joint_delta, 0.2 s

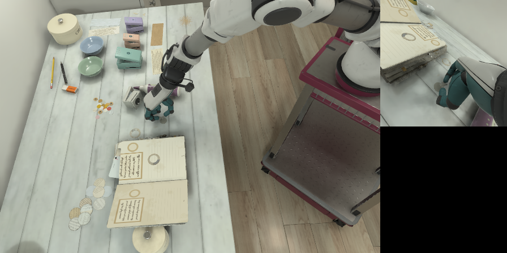R joints 28 56 -31 101 -72 -41 70, 750 -552 757, 6 11 -99, 90 -43 0, 9, tips 18 29 106, 18 62 108, 7 44 72, -10 40 63. Camera 1020 -100 1552, -33 -38 -86, -66 75 -7

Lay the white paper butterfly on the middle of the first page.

R500498500501498500501498t500501499i501498499m500500500r500500500
